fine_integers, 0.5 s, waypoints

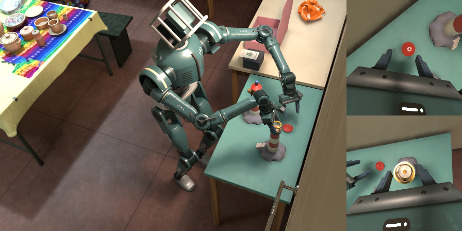R 590 70 232, 39 15 -91, 35 -94 0, 67. L 567 282 111, 35 -23 -91, -55 -83 0, 64. Base. Camera 1083 -965 1713, -50 40 -77, 73 67 -13
58989,6988,23222,-29491,-5400,-6422,6699,56673,28232,11065,28256,-8513,6268,6355,0,0,0

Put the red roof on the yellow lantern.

57201,1060,28005,-29508,-5385,-6386,6699,56501,26980,8754,28261,-8514,6269,7600,4,-4,-1
